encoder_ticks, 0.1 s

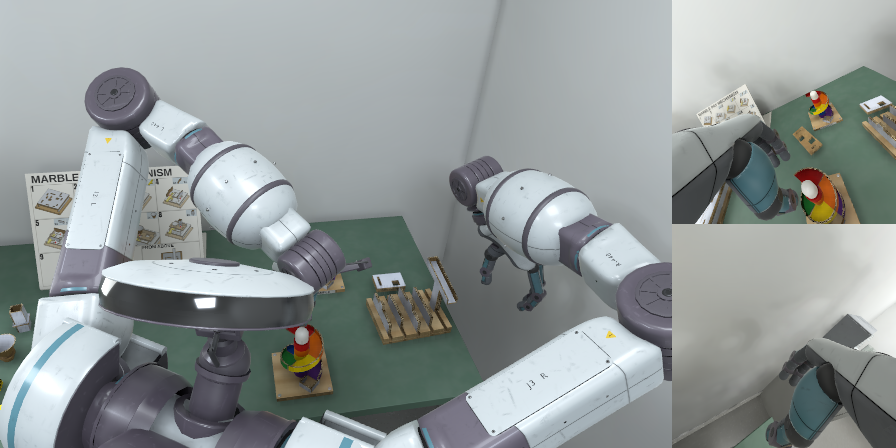R joints 166 45 -125 102 -78 115 -24, 689 -357 231, -2 0 -100, -38 -92 0, 71, tips 22 12 153, 34 103 155, 9 104 155. L joints 163 23 -97 138 104 -106 157, 459 27 223, 1 1 -100, -66 -75 -1, 47, tips 21 -24 153, 33 -92 155, 9 -93 155. Torso joints 275. Base. Camera -194 -294 979, 75 28 -60, 38 -92 5
3936,2566,620,3207,1156,3357,1774,71,22,12,153,34,103,155,9,104,155,3906,2309,941,3623,3237,844,3836,47,21,-24,153,33,-92,155,9,-93,155,275,0,0,2048

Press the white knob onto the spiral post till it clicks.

3936,2566,620,3207,1155,3357,1774,72,22,12,153,34,103,155,9,104,155,3943,2364,980,3628,3284,814,3787,60,21,-18,153,34,-98,155,9,-98,155,274,0,0,2048
